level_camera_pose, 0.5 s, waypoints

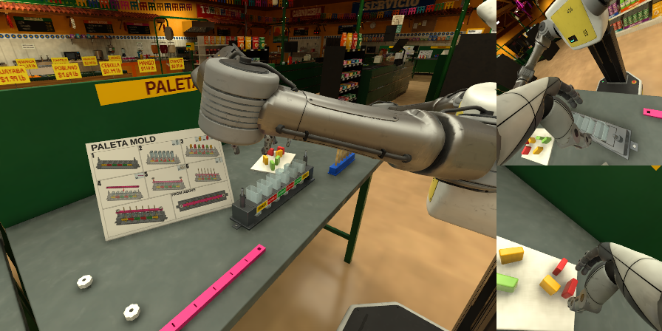R 164 456 1188, 0 100 -1, -77 0 64, 57, tips 13 14 134, 26 87 135, 6 87 135, -11 43 71. L 4 280 675, 0 100 0, -100 0 -8, 64, tips 12 -10 134, 26 -91 135, 7 -91 135, -11 -44 71. Base. Camera 1328, -1 44 90, 100 1 0
R541614547500600499423500564057t500500500i500500500m500500500r500500500 L501570419500600500400500492064t500500500i500500500m500500500r500500500 B500500500

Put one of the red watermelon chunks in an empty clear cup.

Ri500501500r500500501 L487552403500600500418500442065i500501500r500500499
